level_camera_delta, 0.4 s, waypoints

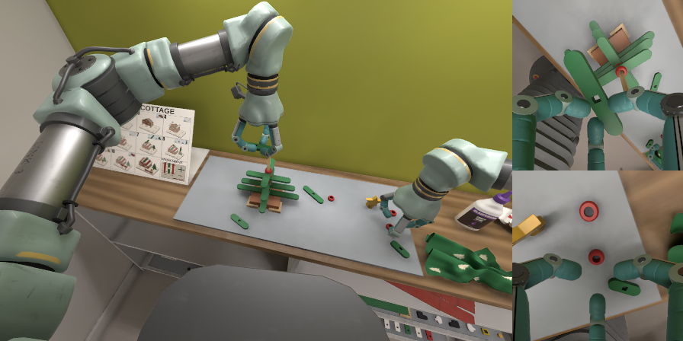R 382 522 292, 0 100 0, 34 0 -94, 37, tips 0 -27 133, 23 13 133, -23 13 132. L 8 335 389, -3 100 -6, 36 6 93, 19, tips 0 21 132, 12 -10 130, -13 -10 131. Base. Camera 566, 0 72 69, 100 0 0

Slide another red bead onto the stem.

R501503500500500500499t500499500i500500500m499500500 L540492503499485500485t500494497i501505499m501506497
